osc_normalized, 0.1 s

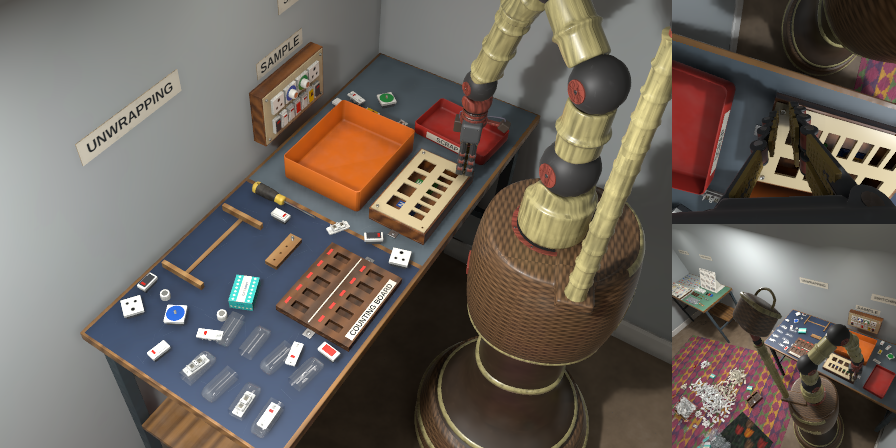R 252 -272 67, 0 0 -100, 2 100 0, 15. Base. Camera 248 1228 1474, 16 -64 -75, -97 -24 0

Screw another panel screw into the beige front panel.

[-0.003, 0.007, -0.001, 0.001, 0.000, 0.330, 0.77, 0.000, 0.000, 0.000]
